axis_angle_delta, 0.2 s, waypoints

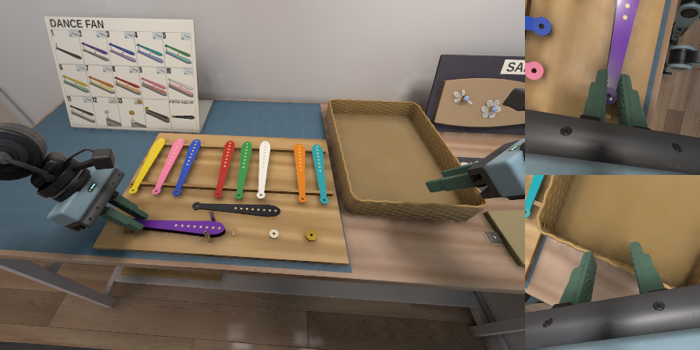R 489 -310 121, 42 29 -86, 56 -83 -1, 39. L 418 265 41, -1 -49 -87, -100 1 0, 13. Base. Camera 215 4 433, 65 4 -76, 6 -100 0

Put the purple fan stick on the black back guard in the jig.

right position: 0.0 0.0 0.0
left position: 0.0 0.0 -0.9; rotation: 0.15 -0.91 0.39 0.1; gripper: 1.0
